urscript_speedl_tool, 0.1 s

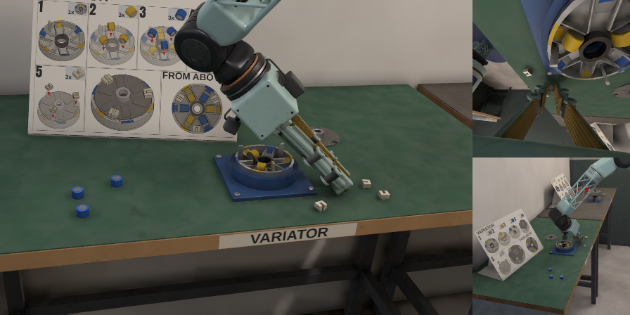R 217 495 882, 72 70 0, 1 -1 100, 19. Camera 529, 4 47 88, 100 -7 0

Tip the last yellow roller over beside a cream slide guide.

speedl(in_tool([0.004, 0.000, 0.001, 0.02, -0.02, -0.03]), a=5)
rq_move(213)
